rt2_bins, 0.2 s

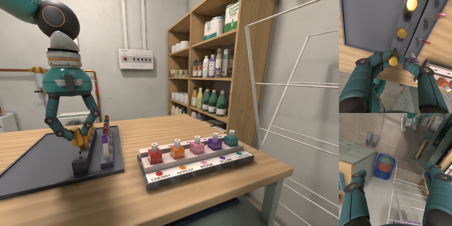R 329 -270 377, 0 0 -100, 0 100 0, 126, tips 0 -75 146, 12 74 147, -12 74 147. L 244 458 109, 0 1 -100, 99 -16 0, 13, tips 0 14 146, 12 -16 147, -12 -16 147. Base. Head 45 14. Camera 174 66 238, 68 69 -25, 71 -70 0

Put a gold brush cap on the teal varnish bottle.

0 128 128 128 128 128 128 0 128 128 128 128 128 128 128 128 128 128 128 137 128 128 130 255 128 128 128 128 128 128 128 128 128 128 128 128 128 128
